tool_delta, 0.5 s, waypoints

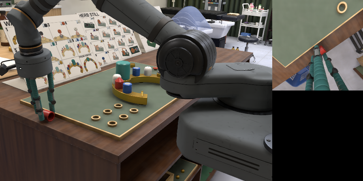R -278 398 842, 6 99 12, 88 0 -47, 39. Base. Camera 426, 1 35 94, 100 -4 0

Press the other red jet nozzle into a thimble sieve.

R519507475505497496498 B500500500
